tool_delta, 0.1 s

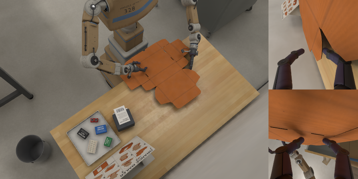R 101 1596 782, 62 64 46, -72 22 66, 51, tips 0 -34 146, 0 34 146. L 450 1554 742, -15 26 -95, 19 95 23, 50, tips 0 34 146, 0 -33 146. Base. Camera 1613, 2 94 35, 100 -3 0

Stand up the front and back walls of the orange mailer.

R501500500500500501501t500500500i500501500 L499493534500500500501t500500499i500500500 B500500500
